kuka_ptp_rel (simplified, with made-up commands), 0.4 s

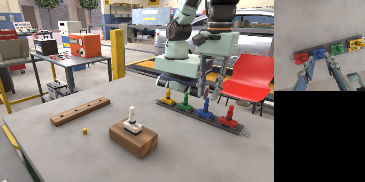R joints -68 30 -33 99 19 56 27, 393 337 982, 0 0 -100, 0 -100 0, 33. Torso joints 358. Base. Camera 917 512 1201, -67 -63 -39, -68 73 -1

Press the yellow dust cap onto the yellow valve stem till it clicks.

PTP_REL {A1 4.17, A2 -0.94, A3 -3.20, A4 -6.18, A5 -0.47, A6 7.62, A7 -4.96}
